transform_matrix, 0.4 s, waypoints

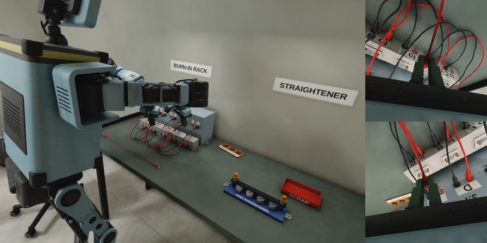R 546 -213 166, 31 1 -95, 27 96 10, 10. L 475 -24 130, 29 11 -95, -36 93 -1, 10. Base. Camera -308 -830 641, 74 54 -40, 62 -79 7
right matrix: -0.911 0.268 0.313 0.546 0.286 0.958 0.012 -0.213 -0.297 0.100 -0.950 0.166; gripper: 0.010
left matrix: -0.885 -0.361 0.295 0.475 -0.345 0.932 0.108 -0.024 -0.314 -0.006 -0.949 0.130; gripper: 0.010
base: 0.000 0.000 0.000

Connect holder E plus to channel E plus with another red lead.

right matrix: -0.944 0.090 0.319 0.575 0.122 0.989 0.083 -0.208 -0.308 0.117 -0.944 0.139; gripper: 0.000
left matrix: -0.943 -0.105 0.316 0.491 -0.101 0.994 0.027 -0.024 -0.317 -0.006 -0.948 0.054; gripper: 0.000
